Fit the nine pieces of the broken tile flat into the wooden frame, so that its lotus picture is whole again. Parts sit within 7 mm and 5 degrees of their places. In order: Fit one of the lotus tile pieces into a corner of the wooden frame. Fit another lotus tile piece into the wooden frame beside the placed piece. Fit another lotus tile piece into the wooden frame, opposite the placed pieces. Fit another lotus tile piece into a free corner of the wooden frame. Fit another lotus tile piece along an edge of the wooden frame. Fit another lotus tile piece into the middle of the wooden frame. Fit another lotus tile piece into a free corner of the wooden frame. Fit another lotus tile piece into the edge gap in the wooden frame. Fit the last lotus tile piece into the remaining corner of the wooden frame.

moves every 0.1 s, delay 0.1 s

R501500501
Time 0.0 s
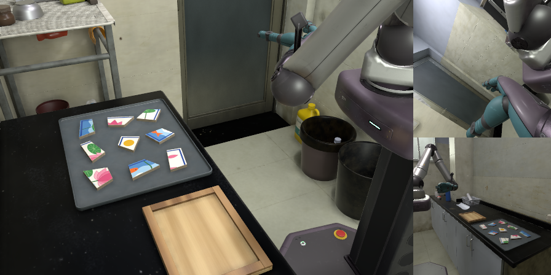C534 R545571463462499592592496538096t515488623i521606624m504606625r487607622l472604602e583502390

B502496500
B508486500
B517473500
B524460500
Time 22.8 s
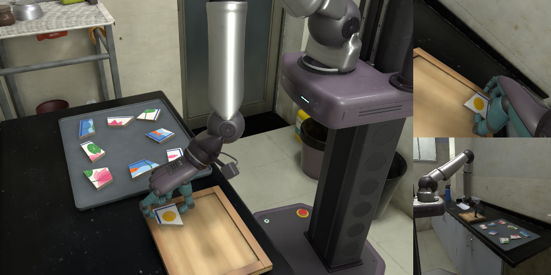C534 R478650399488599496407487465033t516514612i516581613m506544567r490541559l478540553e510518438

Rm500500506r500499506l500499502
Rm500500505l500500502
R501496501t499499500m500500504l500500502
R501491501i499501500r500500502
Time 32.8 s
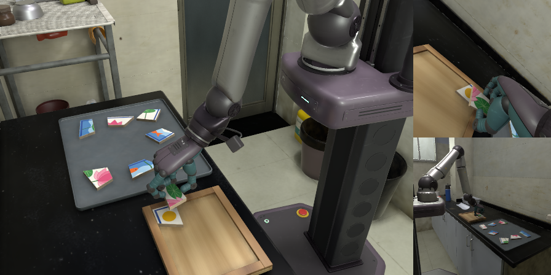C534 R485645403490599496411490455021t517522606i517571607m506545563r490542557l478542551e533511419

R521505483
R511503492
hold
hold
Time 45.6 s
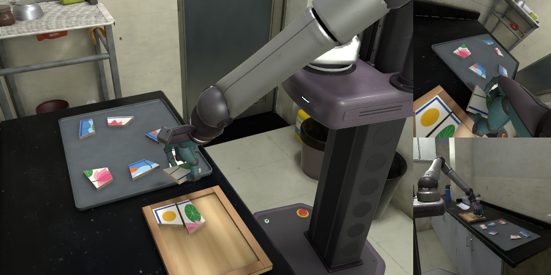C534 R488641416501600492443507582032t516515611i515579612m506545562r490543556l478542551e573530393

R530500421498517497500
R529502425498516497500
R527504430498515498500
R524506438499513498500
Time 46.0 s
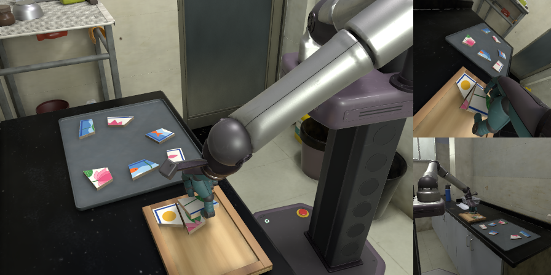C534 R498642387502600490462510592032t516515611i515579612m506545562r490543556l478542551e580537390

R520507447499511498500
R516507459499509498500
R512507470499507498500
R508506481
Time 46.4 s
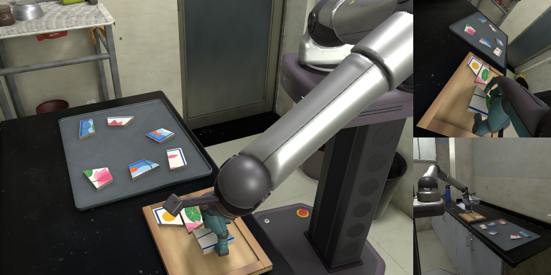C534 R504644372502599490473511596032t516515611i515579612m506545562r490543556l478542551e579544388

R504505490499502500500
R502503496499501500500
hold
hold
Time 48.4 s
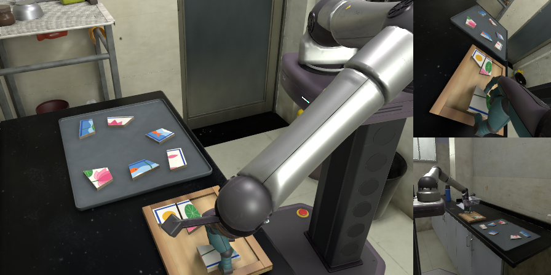C534 R504649369504599490475511596032t515515611i515579612m506545562r490543556l478542551e576547387

R501506501
R501504500e501506499
R502503499t501504499i501496499
Rt500502500i500498500
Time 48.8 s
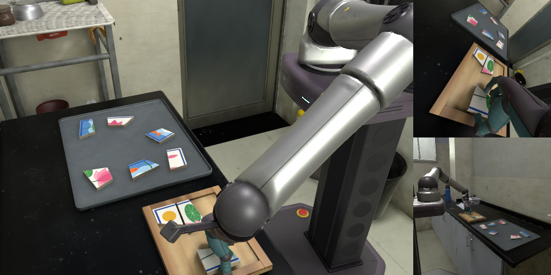C534 R504651369505599490475511596032t515515611i515579612m506545562r490543556l478542551e576549386

Rt500499502i500501502
R501497500i500501503
R501496500t500499502
R501496499i500500501m500500501r500499501l500500501
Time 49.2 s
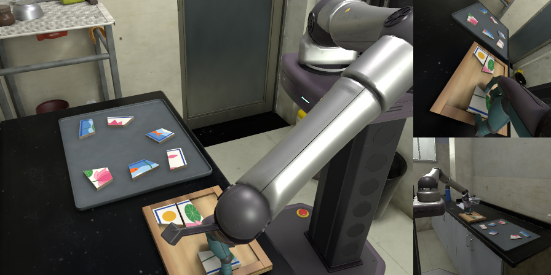C534 R505651368505599490475511596034t514514613i515581614m506545562r490543556l478542551e576549386

Rt500499501
R500498501r500500501
R500497503
hold
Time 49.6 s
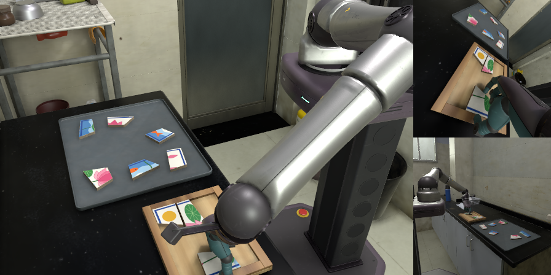C534 R505650368505599490475511596035t515513614i515581615m506545563r490542557l478542552e576549386

Ri500501500m500499502r500499502l500499501
Rt500499500m500498506l501497503
Rt500498500i500502500m500498508r500497504l500499503
Rm500499507r500497504
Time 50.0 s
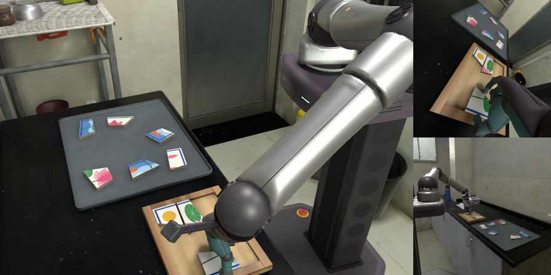C534 R505650368505599490475511596035t515512614i515581615m506544567r490542559l478540554e576548386

Rm500500505r500498504l500500502
R500497501r500500502
R500492501r500500502l501500502
R500484501t500496505i500504505m500500501r500500502
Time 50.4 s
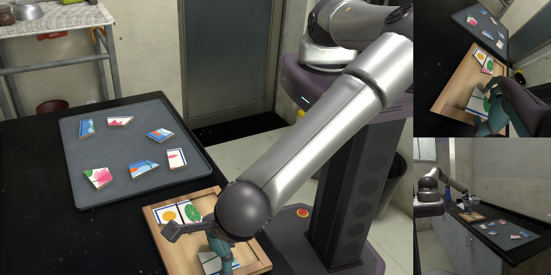C534 R505650368505599490475511596037t515511614i515583615m506543573r490539563l478540556e576548386

R501475501499500501500r500500502l500500502
R501468504498500502500t500497503
R499465508496500503500r500501501
R497467517493499505500r500501501l501500501
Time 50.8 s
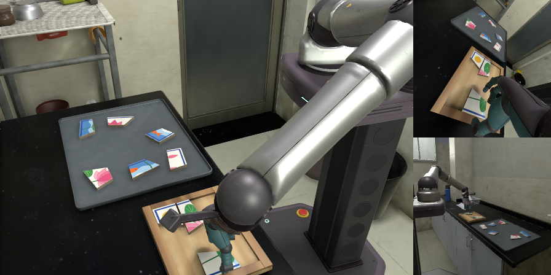C534 R504642369504599488475512596043t515507619i515587620m506543574r490539565l478540558e579541388

R493473528492497507500
R489482541491496510500
R484490554492495512500l500499501e520477513
R480496565494494513500
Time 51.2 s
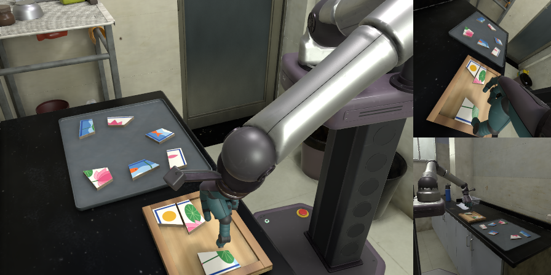C534 R502634377496598479471519594043t515507618i515587620m506543574r490540566l479540559e585531393

R477498574497493514500
R476499578500492513500
R475499580504492512500
R474500581507492510500
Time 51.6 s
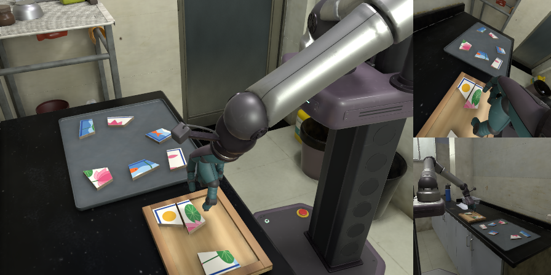C534 R494633401484595475460517590043t515507618i515587620m506543574r490540566l479539560e585526396

R473500581509493508500
R473500581510493507500
R473499580511492506500
R473500580512492504500
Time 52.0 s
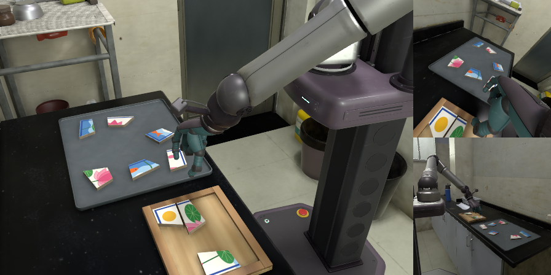C534 R484633427477596482451505587043t515507618i515587620m506543574r490540566l479539560e573524396

R473503580512492501500
R473508579512492498500
R473512578511492495500
R474516573509492492500
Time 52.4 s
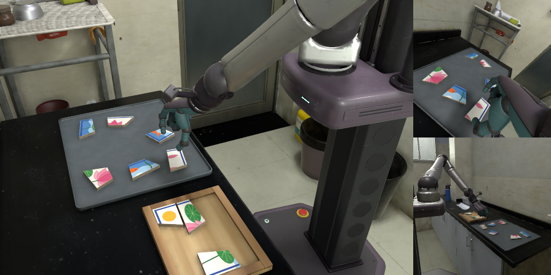C534 R475635454478597493443493582043t515507618i515587620m506543574r490540566l479539560e550523401

R476519567507493489500
R480520556505494488500
R484520543503495488500
R489517529501496490500
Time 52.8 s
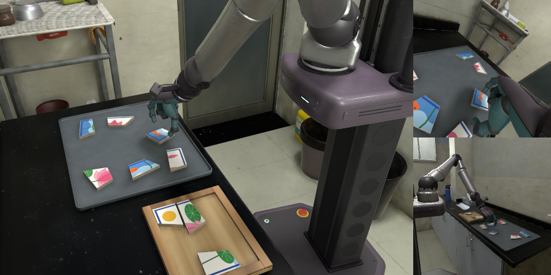C534 R468641475491600500436494576043t515507618i515587620m506543574r490540566l479539560e525523415

R494513518500498492500
R497508510500499495500
hold
hold
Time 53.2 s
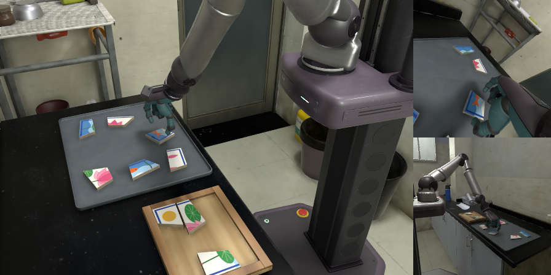C534 R466646481500600500433500575043t515507618i515587620m506543574r490540566l479539560e519523422

hold
hold
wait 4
R501505501
R501511501
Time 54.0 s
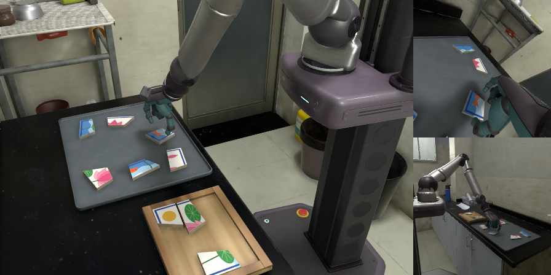C534 R466646481500600500433500575043t515507618i515587620m506543574r490540566l479539560e518523421

R501516500
R501517500t500502497i500498496
R501514501t500503500i500497500
R500510501t501507500i501493500m500500498r500500497l500500498
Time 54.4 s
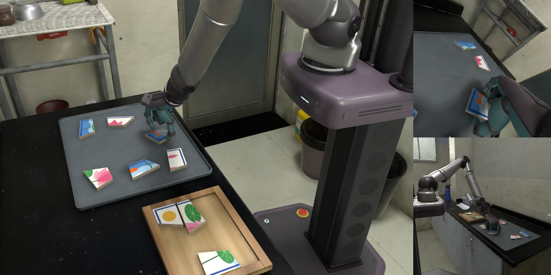C534 R466652481500600500433500575039t515509617i515584618m506543574r490540566l479539560e516528420

R500507501t500503495i500497495m500501500r499500500l501500500
R500505501t500502499i500498499r499500500
R501505501t500503499i500497499m500500498r500501499l500501498
R501504501t501507499i501493499m500500497r500500497l501500497
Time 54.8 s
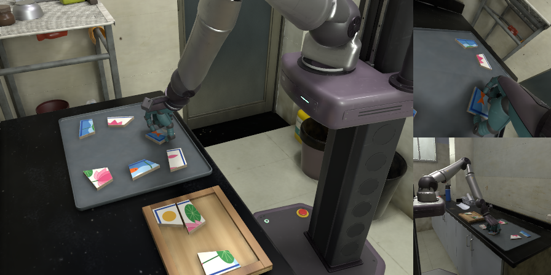C534 R466653481500600500433500575035t515512616i515581617m506544573r490540565l479539559e515530420

hold
Rm500500497r500500497l501500498
Ri500496499m500500497r500500497l500500498
Rm500500497l500500498
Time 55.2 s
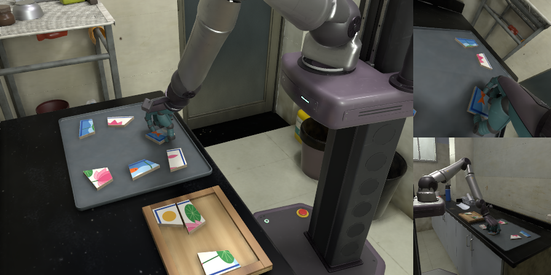C534 R466654481500600500433500575033t515513614i516579615m506544569r490540561l479539556e514530420

Ri500496499m500500497r500501497l500500498
Rm500500497r500501497l500501498
R501502501
Rt501506499i501495499m500500497r500501498l500501498
hold
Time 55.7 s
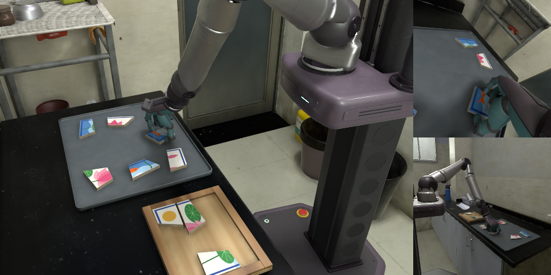C534 R466654481500600500433500575033t515514613i515579615m506544564r490541557l478540552e514530420

R501501501
R501497500t500506499i500495499m500501499r500501499l500501499
R501492500
R501484501
R501477500500498500500
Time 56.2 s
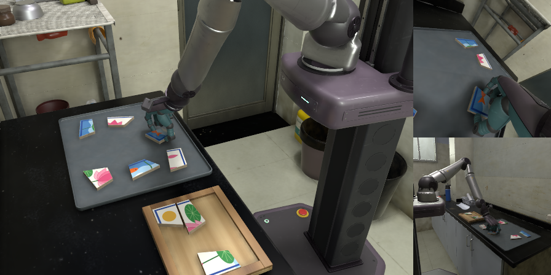C534 R466652481500600500433500575033t515514613i515579614m506545563r490542556l478542551e515529420

R503474497500495500500
R505473491500489500500
R510477481501479500500
R515482470501468500500e520474504
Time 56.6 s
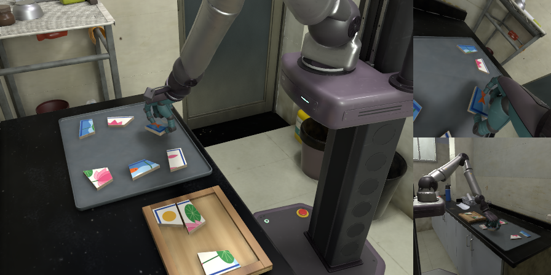C534 R467644478500600500426500567033t515514613i515579614m506545563r490542556l478542551e520520422

R521489458502456500500
R525494449502446500500
R528498442502440499500
R529499439502436499500
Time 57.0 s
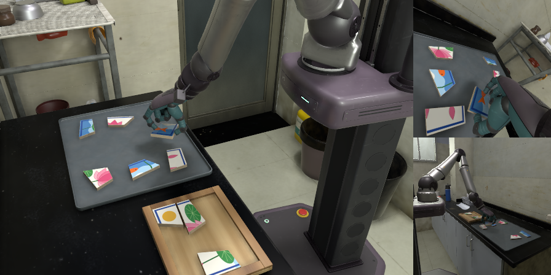C534 R474641463499600503402499518033t515514613i515579614m506545563r490542556l478542551e526514423

R530500437502435498500e504491506
R530500438502434498500e504493505
R531501438502434497500e504494503
R531502438502434497500e504496502
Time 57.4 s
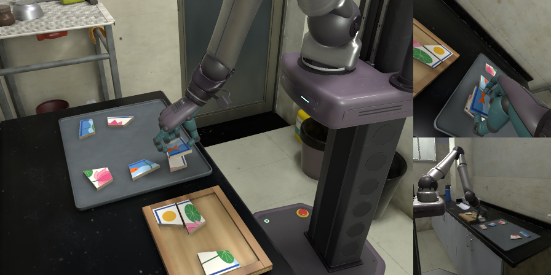C534 R484641442498600506416502446033t515514613i515579614m506545563r490542556l478542551e528511424

R530503438503435496500e504498498
R529505439503435496500e505502492
R528506442503438496500e505507487
R526508447503443496500e506511483
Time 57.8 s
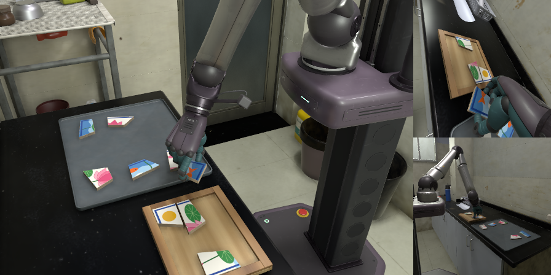C534 R493643422498600508474507404033t515514613i515579614m506545563r490542556l478542551e530511422

R521508456503453496500
R516508467502463497500
R510505479501476498500
R506504489500486499500
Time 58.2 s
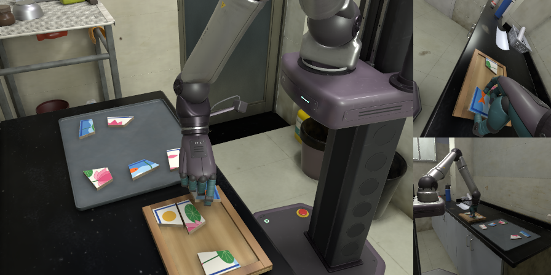C534 R500646409497599510523511403033t515514613i515579614m506545563r490542556l478542551e532514417

R503502495500494499500
hold
hold
hold
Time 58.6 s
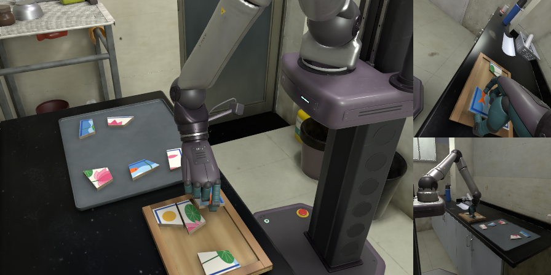C534 R500646408497599510526510404033t515514613i515579614m506545563r490542556l478542551e532515416

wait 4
R501503501499500501500
R502508502499499502500
R503510502
R502508502
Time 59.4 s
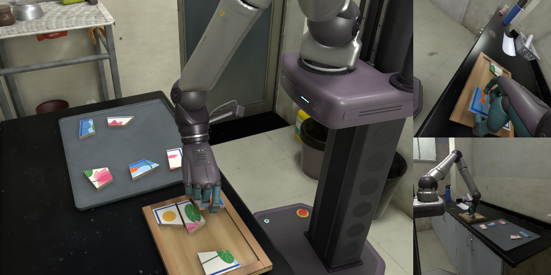C534 R500648408496599509527510404033t515514613i515579614m506545563r490542556l478542551e531517416

R501505501
R500504501
Rt499506499i501495498r499501499
R501502501t499504499i501496498
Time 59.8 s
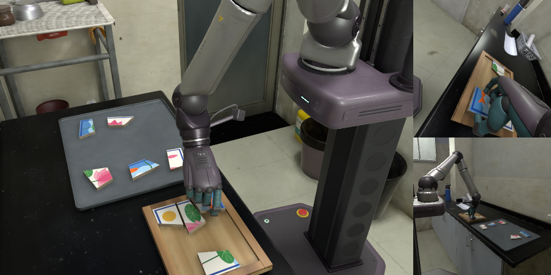C534 R500650408496599509527510404033t515514613i515579614m506545563r490542556l478542551e530518415

R501501501t500501500i500499500r500501500
R501500502t501499502i500501503r501499501
R500498503
R500497503t500499502
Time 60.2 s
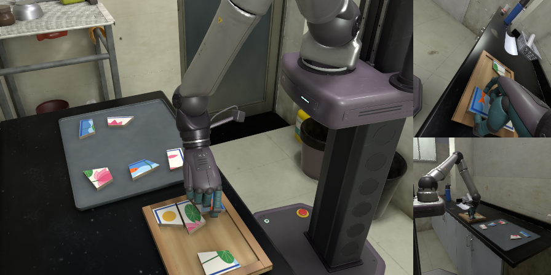C534 R500651408496599509527510404035t515513614i515581616m506545563r490542557l478542551e529518415

R500497503t500499502m500500501r500500501l500500501
R500498503
R500498502
R501498500
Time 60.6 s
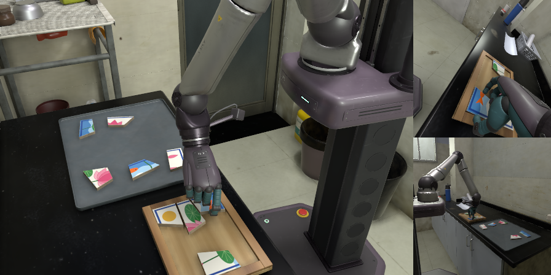C534 R500650409496599509527510404036t515512616i515580617m506545564r491542557l478542552e529518416

R501498500
Rt500499500i500501500m500499503r500499502l501499502
Rt500498499i500502499m500499506r499500503l501498503
Ri500503500m500500506r499499504l500499502
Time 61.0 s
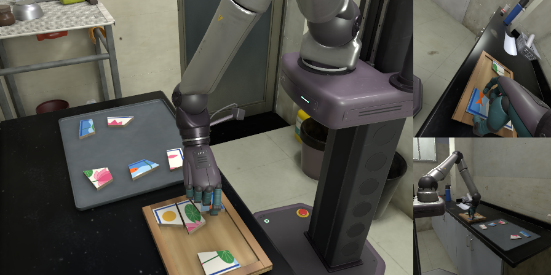C534 R500650408496599509527510404036t515511616i515581616m506544567r490542559l478540554e530518416

Rm500500506r500500504l501498503
Ri500502500m500500505r500500503l501498503
R501496501t500499500r500500502
R501492501r500500502l500500502
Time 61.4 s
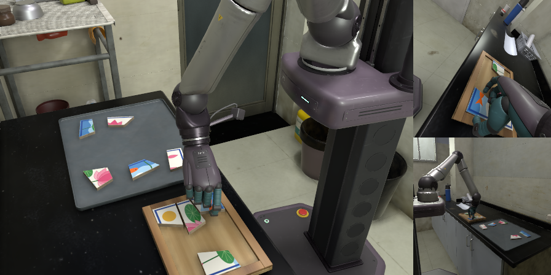C534 R500649408496599509527510404039t515510615i515584616m506544573r490541563l479538557e530517416

R501484501499500501500
R500476502498500502500r500500502
R495469506495499505500r500499501l500500501
R488466514491496510500r500499501
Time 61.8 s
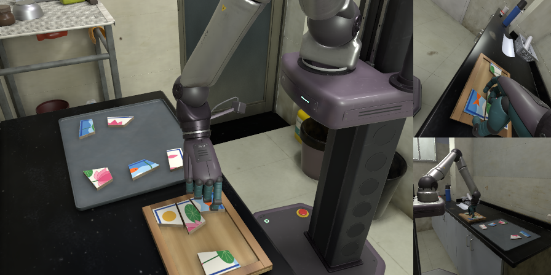C534 R500643409493600507527509404039t515509615i515584616m506544574r490541565l479539558e533512419

R476470525489493515500r500499501
R463479536489489518500
R452492543493487516500e471508519
R445505547497486511500e461523512
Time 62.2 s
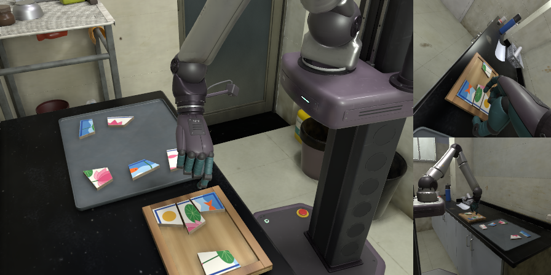C534 R489635418476597494536503407039t515509615i515584616m506544574r490540566l478538559e529508427

R442514548502486505500
R442520548505486500500
R443521546506487493500
R445521543507488485500
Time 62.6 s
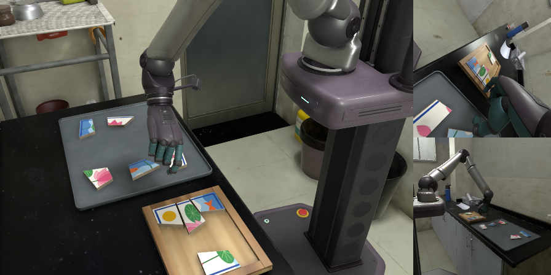C534 R470641433475597493550507414039t515509615i515584616m506544574r490540566l478538559e514520430

R454518536508490480500
R468515525507493480500
R482509514505496485500
R492504507
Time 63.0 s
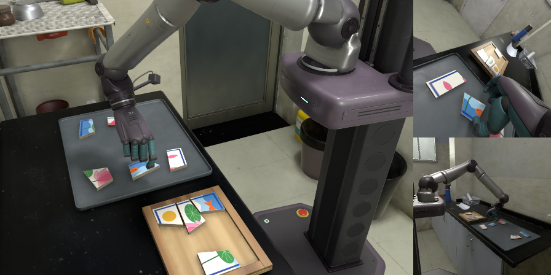C534 R458646443497600499559501419039t515509615i515584616m506544574r490540566l478538559e501537435

R498501503
R500500501500500499500
hold
hold
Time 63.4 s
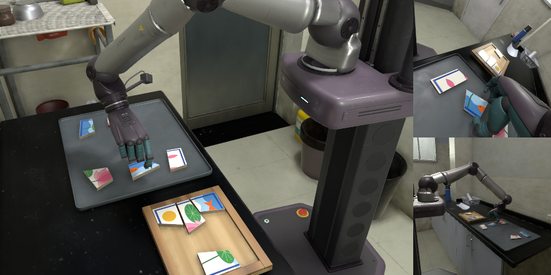C534 R457647443500600500559500419039t515509615i515584616m506544574r490540566l478538559e500539436

hold
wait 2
R501506501
R501512501
R501517501
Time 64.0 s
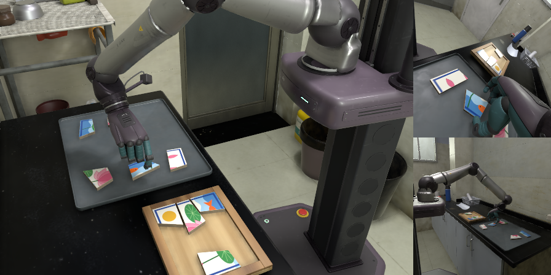C534 R457648443500600500559500419039t515509615i515584616m506544574r490540566l478538559e499541436

R501517501t500502497i500498497
R501514501t500504500i500497500r500500499l501501500
R501510501t500502497i500497494r499500500l500501501
R501506500t500502499i500499500r499500500
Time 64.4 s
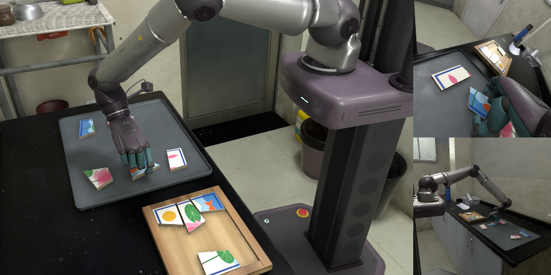C534 R457653443500600500559500419035t515512614i515581614m506544574r490540566l479539559e498544436

R501504500t500503499i500497499m500500499r500500499l500500499
R501504500t501504494i501497496m500500501r501500500l501500500
R501504501i501497494
Rt500501500i500501500m500500501
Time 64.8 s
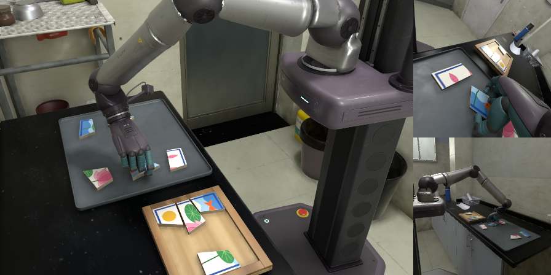C534 R457655443500600500559500419031t516515609i516578609m506544574r490540566l479539559e497545436

Rt500502503i500498503m500500497r500501498l500500498
Rt499504503i500495502r500500497
Rt500504501m500500497l501500497
R500502500t500505499i501494498m500500497r500500497l501500497
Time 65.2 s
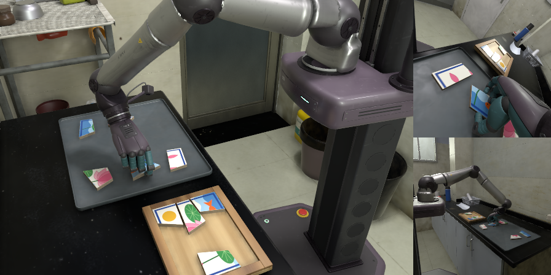C534 R457655444500600500559500419030t516516611i515578612m506544571r491540563l479539557e497545436

Rm500500497r500500497
Rm500500497l500500498
Rm500500497r499500497l500500498
Rt499505499m500500497l500500498
hold
Rm500500497r500501498l500501498
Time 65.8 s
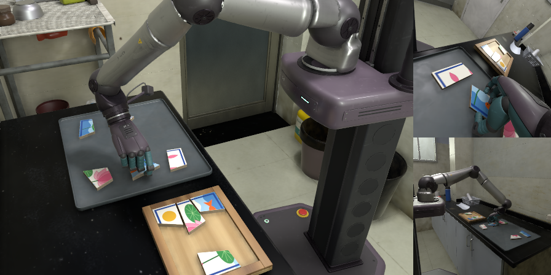C534 R457655443500600500559500419029t516516610i516577611m506544566r490540559l479539553e497545436

R501500501
R501496501
R501491501m500501498r500501499l500501499
R502483500
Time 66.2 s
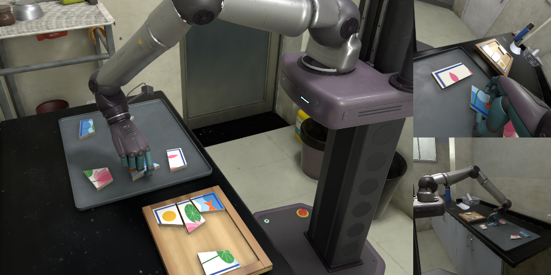C534 R457655443500600500559500419029t515516610i516577611m506544564r490541557l479540552e498545436

R503477499500502500500
R508472493500508500500t501505499r500501499l500501500
R517472485501516499500
R530475471501529499500
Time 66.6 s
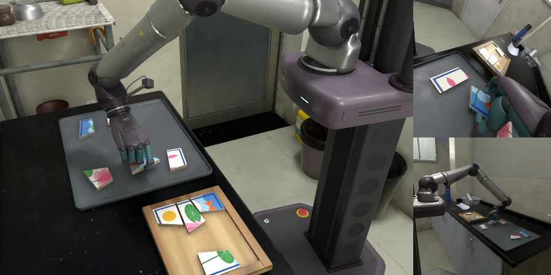C534 R459647441500600500553500415030t515516610i516577611m506545562r490542556l478542551e501537435

R542481459502541498500
R551489450502551497500
R556496445503557497500
R559502444504559497500e562460467
